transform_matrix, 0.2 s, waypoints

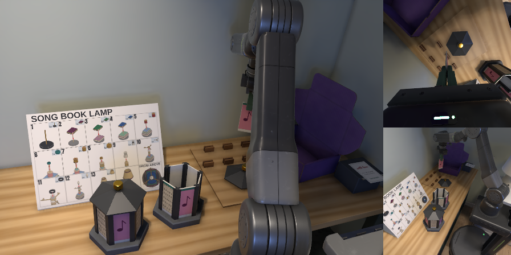R 627 -257 1073, 2 0 -100, -87 50 -2, 2. Base. Camera -328 352 1633, 79 -33 -52, -34 -94 8
matrix: -0.501 -0.865 0.024 0.627 -0.866 0.501 -0.003 -0.257 -0.009 -0.022 -1.000 1.073; gripper: 0.002
base: 0.000 0.000 0.000

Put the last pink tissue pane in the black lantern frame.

matrix: -0.633 -0.774 0.021 0.613 -0.774 0.633 0.001 -0.220 -0.014 -0.016 -1.000 1.098; gripper: 0.005
